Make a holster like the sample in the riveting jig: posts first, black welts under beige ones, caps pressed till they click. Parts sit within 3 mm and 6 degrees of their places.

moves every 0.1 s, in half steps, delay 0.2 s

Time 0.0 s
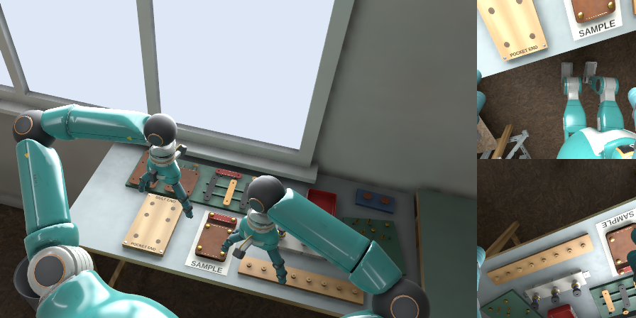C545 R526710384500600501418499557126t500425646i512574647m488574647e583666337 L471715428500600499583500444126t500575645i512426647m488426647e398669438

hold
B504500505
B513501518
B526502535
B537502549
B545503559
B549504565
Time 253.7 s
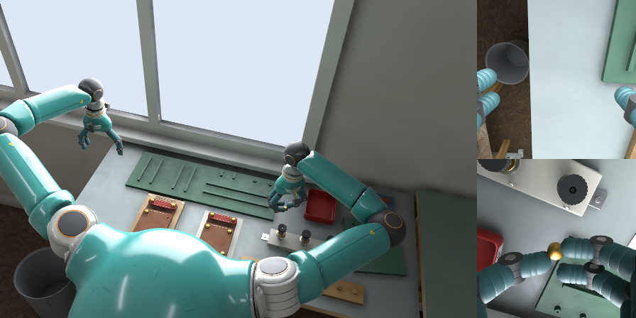C545 R550759462500600500401501484005t500487629i512511631m488507630e604711414 L408754511500600500597500476105t500562645i512439647m488439647e367686449

R389500502500514500500
R389500502500516502500e429504567
R390500500500516502500
R390500500500516500500
R391500503500516500500
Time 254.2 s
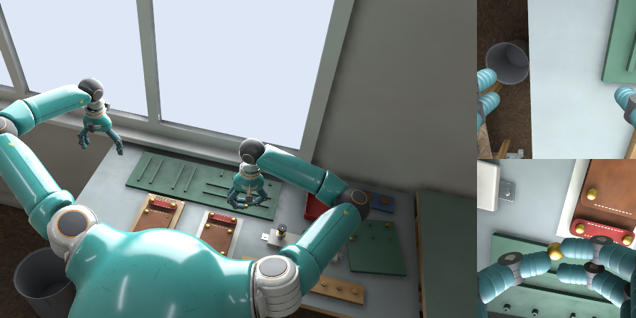C545 R520759463500600500400500498005t500487629i512511631m488507630e584714434 L408754511499600500597500476105t500562645i512439647m488439647e367686449

R389500502500514500500
R390500500502514500500
R390498500502516502500
R392502501500516502500
R398514502500514500500
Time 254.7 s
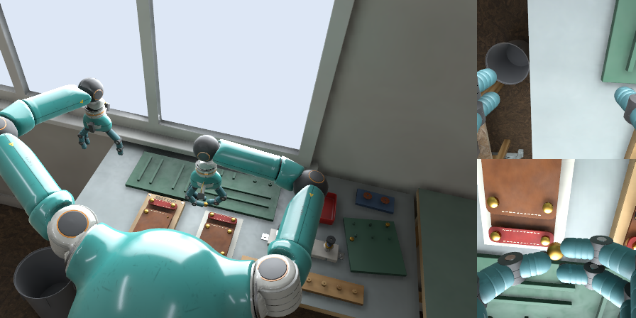C545 R492759463501600500401501511005t500487629i512511631m488507630e563714445 L408754511500600500597500476105t500562645i512439647m488439647e367686449

R410526502502514500500e416502510
R441546500
R469558500
R490552500t500502500i500496498m500499500
R498536500
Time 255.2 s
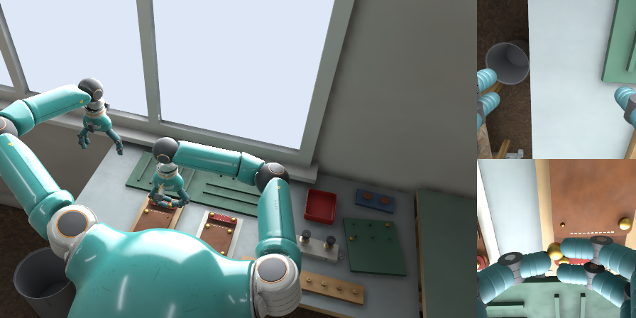C545 R467764463501600500403501524005t500487629i512511631m488507630e540715449 L407754511500600500597500476105t500562645i512439647m488439647e367686449

R500522498
R500512500
hold
hold
hold
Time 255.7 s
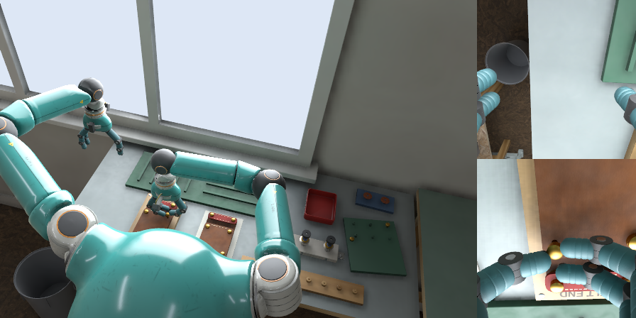C545 R465774463500600500403500523005t500487630i512511631m488506630e539721448 L408754511500600500597500476105t500562645i512439647m488439647e367686449

hold
hold
R500502498
R501504496
R501504496
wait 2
R500502500
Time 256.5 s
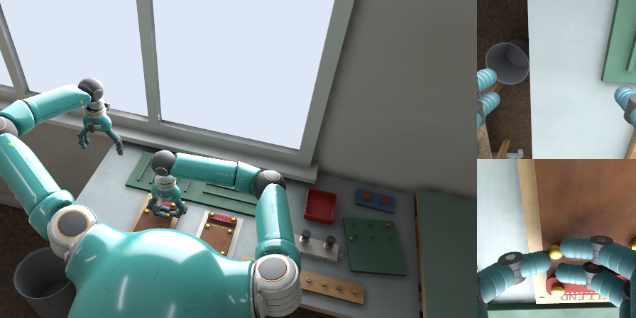C545 R466774463500600500403500523005t500487630i512511631m488506630e539721448 L408754511500600500597500476105t500562645i512439647m488439647e367686449

R500504500
R500506500
R500506500t500501499i500498499
Rt500499500i500500501
Rt500498500i500502500m500502500
Rt500497500i500503500m500503500
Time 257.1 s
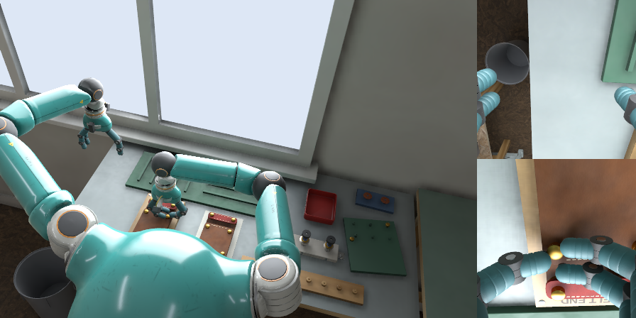C545 R466776463500600500403500523005t500487630i512511631m488506630e539722448 L408754511500600500597500476105t500562645i512439647m488439647e367686449

Rm500507500
hold
Rm500505501
hold
hold
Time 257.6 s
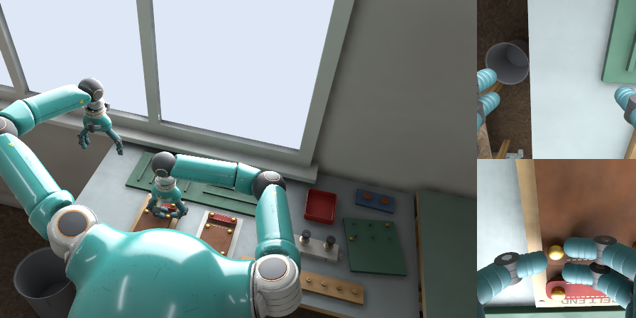C545 R466776463500600500403500523012t500484630i512514631m488512630e539722448 L408754511500600500597500476105t500562645i512439647m488439647e367686449

hold
R500498500
R500494500
R498490500
R496492499
R494494499
R494498499
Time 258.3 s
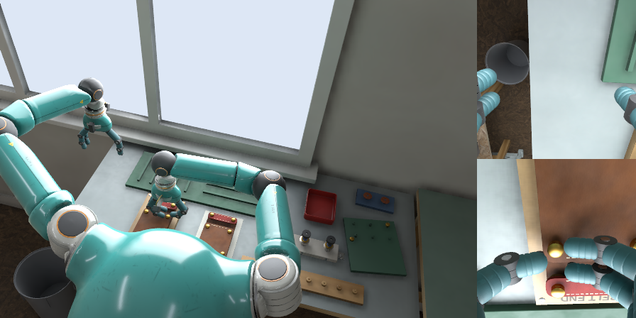C545 R465774463500600500403500523013t500484630i512514631m488514630e539721448 L408754511500600500597500476105t500562645i512439647m488439647e367686449

R492500498
R492502500
R492500500
R490500498
R492500498
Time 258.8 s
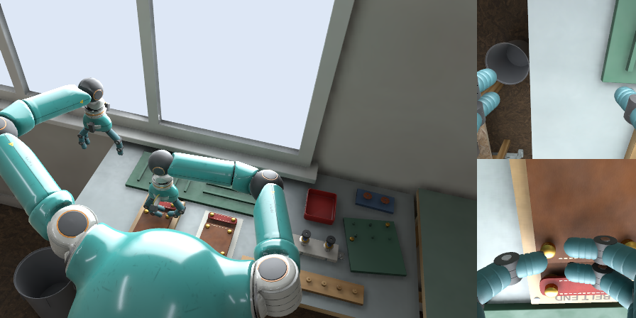C545 R463774462500600500403500523013t500484630i512514631m488514630e536721448 L408754511500600500597500476105t500562645i512439647m488439647e367686449

hold
R500500500
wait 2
R500502500
R500504500
R500506500
R500506500
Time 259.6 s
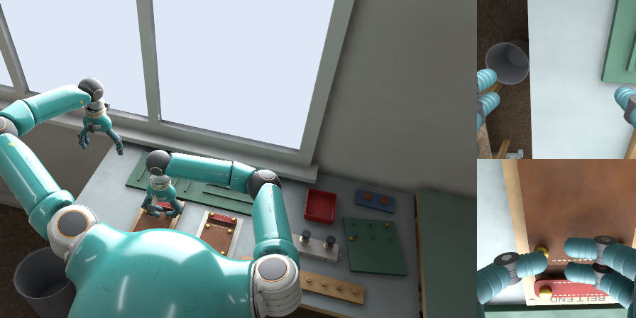C545 R462774462500600500403500523013t500484630i512514631m488514630e535721448 L408754511500600500597500476105t500562645i512439647m488439647e367686449

R502508500
R502510498
R502510498t500500501
R500512500
R500514500
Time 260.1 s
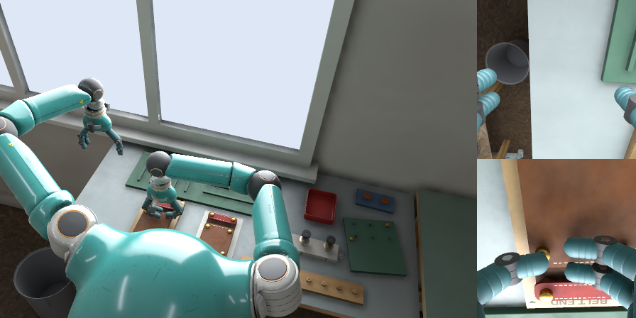C545 R462775462500600500403500523012t500485628i512514631m488514630e536722448 L408754511500600500597500476105t500562645i512439647m488439647e367686449

R500516500t500498503
R500518500t500497504
R500520500t500496506
R498520500t500495507
R498522500t500495508
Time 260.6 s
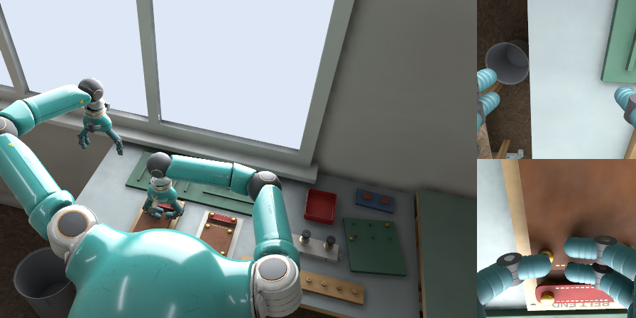C545 R463776462500600500403500523010t500487625i512514631m488514630e536722448 L408754511500600500597500476105t500562645i512439647m488439647e367686449

Rt500494509
hold
Rt500492510
Rt500492511
Rt500491511
Rt500490511
Rt500490511
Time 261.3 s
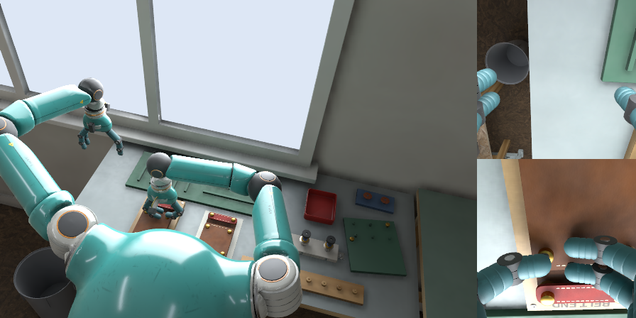C545 R463776462500600501403500523010t500487626i512514631m488514630e536722448 L408754511500600500597500476105t500562645i512439647m488439647e367686449

R498516500t500489512
R498508500t500489512
R500504500t500489510
R500502500t500489508
R500500500
R502494500
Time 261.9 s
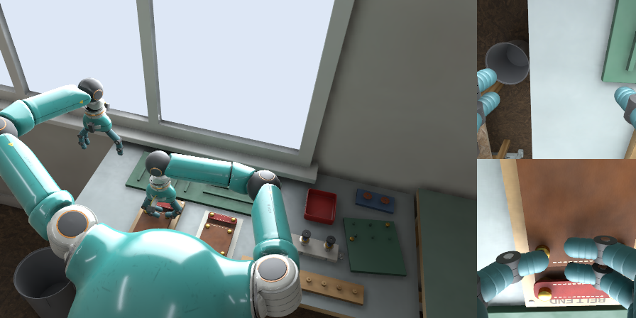C545 R462774462500600500403500523013t500484632i512514631m488514630e535721448 L407754511500600500597500476105t500562645i512439647m488439647e367686449

R502478500t500493503
R506458499t500496500
R520438500500502500500t500505494e522462504
R543434498500504500500t500508493i500501499m500501500e538460504
R574454497500506500500t500507494e570478498
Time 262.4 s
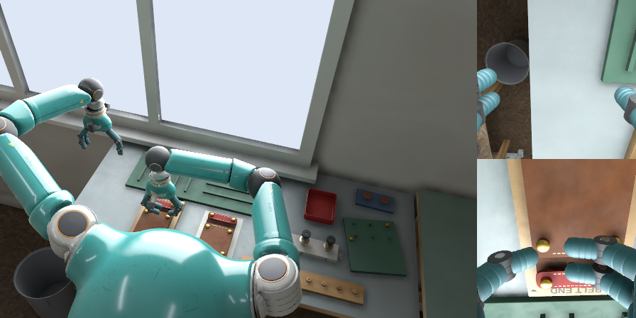C545 R463767462500600500403500524021t500476637i512514631m488514631e537716449 L408754511500600500597500476105t500562645i512439647m488439647e367686449

R601480496498506500500
R611496494498506500500e608490481
R611500494500508500500e609476473
R609502493500508500500e603484466
R609502493498508500500e600496457
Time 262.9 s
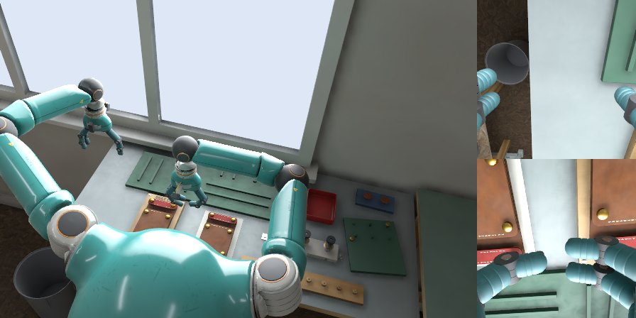C545 R487758461500600501404500529014t500484630i512515630m488515631e563711445 L408754511500600500597500476105t500562645i512439647m488439647e367685449

R609500493498508500500
R609500493498506500500
R611500494498506498500
R611500494500508498500
R609502495500508500500
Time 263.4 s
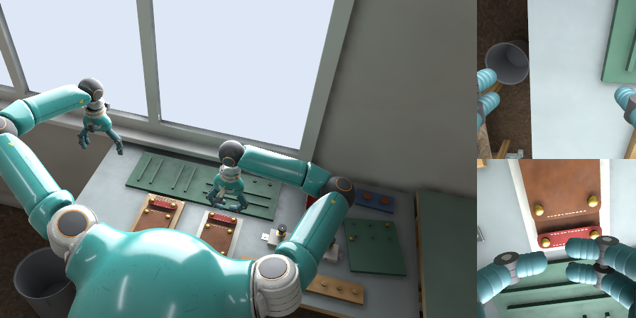C545 R514758459499600500406499535014t500484630i512515630m488515631e585710434 L408754511500600500597500476105t500562645i512439647m488439647e367685449

R609502495498508500500
R609500493498508498500
R609500493500506498500e551476420
R611500496500506500500
R611500494500508500500
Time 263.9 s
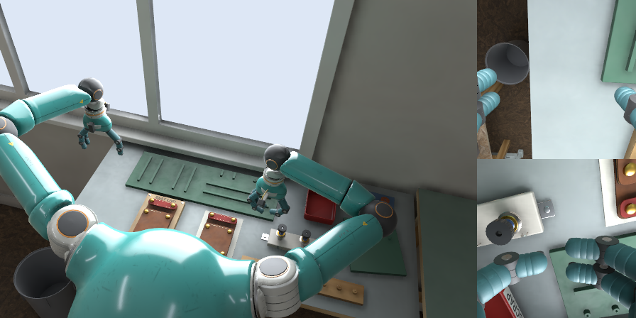C545 R545759457500600500409500542014t500484630i512515630m488515631e605708413 L408754511500600500597500476105t500562645i512439647m488439647e367685449

R609500493500508500500
R609502495500508500500
R611502496500508498500
R611500494500508498500
R611500494500506498500
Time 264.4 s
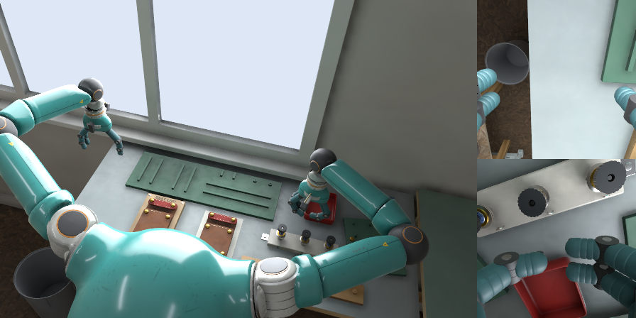C545 R576759456499600500412499548014t500484630i512515630m488515631e614702392 L408754511500600500597500476105t500562645i512439647m488439647e367685449

R607504493500506500500
R599518493500508500500
R585536495500506498500
R551556498500504498500
R523566498
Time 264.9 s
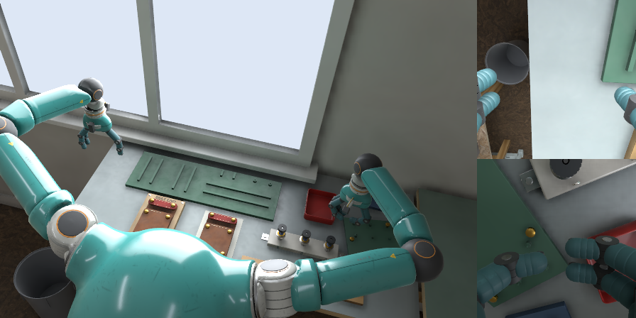C545 R608761454499600500416499555014t500484630i512515630m488515631e617699380 L408754511500600500597500476105t500562645i512439647m488439647e367685449

R506556499
R500538500
R498522500
R500512500
R500504500
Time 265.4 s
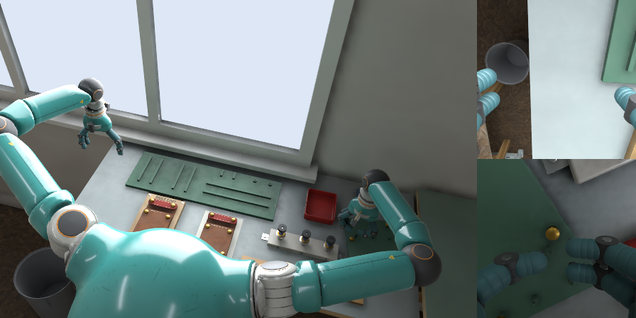C545 R613774454500600500417500556014t500484630i512515630m488515631e617703380 L408754511500600500597500476105t500562645i512439647m488439647e367685449

hold
hold
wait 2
R501508496
R502518492
R502522492
